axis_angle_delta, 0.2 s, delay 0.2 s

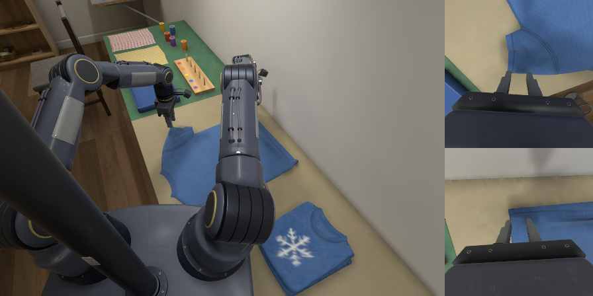R 702 -297 847, 9 -18 -98, -89 -46 0, 32. L 620 37 849, 0 0 -100, -99 16 0, 32. Base. Camera -157 -172 1559, 66 0 -75, -2 -100 -2

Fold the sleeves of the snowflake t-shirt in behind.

right position: 0.5 -0.2 -3.3; rotation: 0.83 0.55 -0.02 0.9
left position: 0.4 0.2 -3.5; rotation: -0.75 -0.08 0.65 0.4
base: 0.0 0.0 0.0
